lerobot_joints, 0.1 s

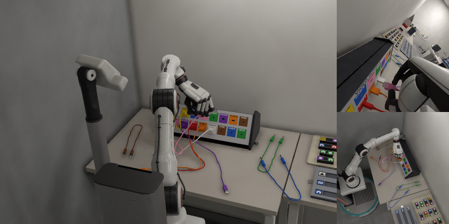R joints -19 35 64 -77 124 65, 663 73 151, -12 -2 -99, -2 -100 2, 6, tips 25 48 154, 25 85 156, 9 64 89, -14 62 79, -31 60 71. Torso joints 363. Base. Camera -967 -510 1178, 79 36 -50, 38 -92 -7
{"j1.pos": -19.0, "j2.pos": 35.5, "j3.pos": 63.8, "j4.pos": -77.1, "j5.pos": 123.9, "j6.pos": 64.5, "grip.pos": 4, "thumb_x.pos": 25.0, "thumb_y.pos": 47.5, "thumb_z.pos": 154.3, "index_x.pos": 25.3, "index_y.pos": 84.7, "index_z.pos": 155.9, "middle_x.pos": 8.8, "middle_y.pos": 64.2, "middle_z.pos": 88.6, "ring_x.pos": -14.5, "ring_y.pos": 61.5, "ring_z.pos": 78.6, "little_x.pos": -31.4, "little_y.pos": 59.6, "little_z.pos": 71.4, "t1.pos": 362.9, "forward.pos": 0.0, "left.pos": 0.0, "turn_left.pos": 0.0}

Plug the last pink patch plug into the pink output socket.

{"j1.pos": -18.8, "j2.pos": 38.7, "j3.pos": 60.0, "j4.pos": -78.8, "j5.pos": 126.0, "j6.pos": 63.5, "grip.pos": 0, "thumb_x.pos": 25.2, "thumb_y.pos": 54.0, "thumb_z.pos": 152.0, "index_x.pos": 26.3, "index_y.pos": 77.6, "index_z.pos": 152.1, "middle_x.pos": 8.8, "middle_y.pos": 64.2, "middle_z.pos": 88.5, "ring_x.pos": -15.0, "ring_y.pos": 62.1, "ring_z.pos": 78.8, "little_x.pos": -31.0, "little_y.pos": 59.6, "little_z.pos": 71.6, "t1.pos": 362.8, "forward.pos": 0.0, "left.pos": 0.1, "turn_left.pos": 0.0}
